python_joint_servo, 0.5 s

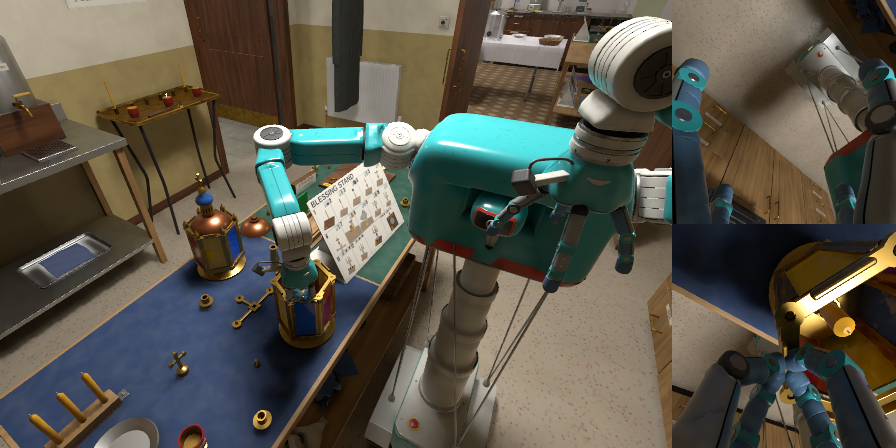R joints 60 78 -66 114 -90 84 61, 388 -358 1005, -9 -1 -100, -97 22 8, 2, tips 0 -6 121, 9 0 122, 0 9 122, -7 0 123. L joints 114 35 -59 74 -67 115 -17, 414 67 1359, 0 0 -100, 0 -100 0, 126, tips 0 73 123, 73 0 123, 0 -73 123, -73 0 123. Torso joints 543. Base. Camera 839 -11 1645, -70 -39 -60, -49 87 -1
right.servo_j([1.042, 1.355, -1.148, 1.983, -1.572, 1.462, 1.068])
right.gripper.move(0.002)
right.move_thumb(0.000, -0.006, 0.121)
right.move_index(0.009, 0.000, 0.122)
right.move_middle(0.000, 0.009, 0.122)
right.move_ring(-0.007, 0.000, 0.123)
left.servo_j([1.991, 0.617, -1.026, 1.298, -1.165, 2.011, -0.298])
left.gripper.move(0.126)
left.move_thumb(0.000, 0.073, 0.123)
left.move_index(0.073, 0.000, 0.123)
left.move_middle(0.000, -0.073, 0.123)
left.move_ring(-0.073, 0.000, 0.123)
torso.move(0.543)
base.move(0.000, 0.000, 0.000)

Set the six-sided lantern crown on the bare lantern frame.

right.servo_j([1.024, 1.338, -1.160, 1.972, -1.595, 1.448, 1.070])
right.gripper.move(0.000)
right.move_thumb(-0.001, 0.019, 0.101)
right.move_index(-0.028, 0.002, 0.085)
right.move_middle(-0.002, -0.030, 0.083)
right.move_ring(0.033, 0.001, 0.070)
left.servo_j([1.990, 0.617, -1.026, 1.299, -1.164, 2.011, -0.298])
